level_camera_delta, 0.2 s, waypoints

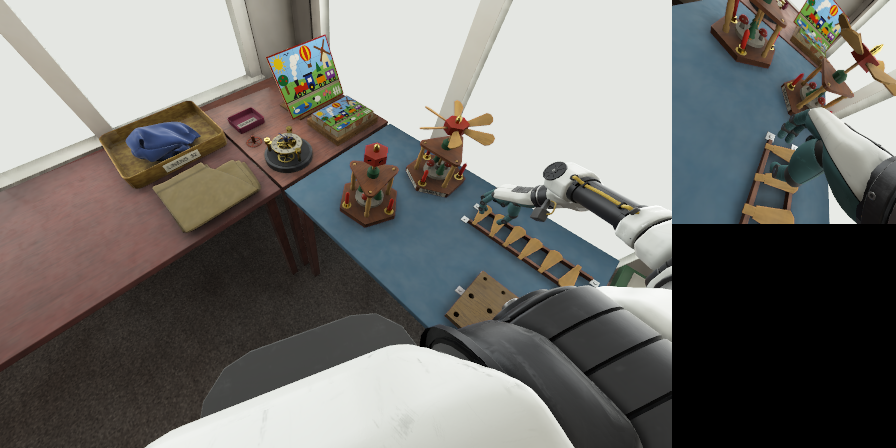R 472 639 453, 0 100 0, -59 0 81, 40, tips 15 20 124, 24 74 125, 6 74 125, -10 40 66, -21 39 60. Base. Camera 732, 0 83 55, 100 0 0

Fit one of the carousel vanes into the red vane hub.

R500500500500500500499t500500500i500500500r500500500l500500500 B486476524
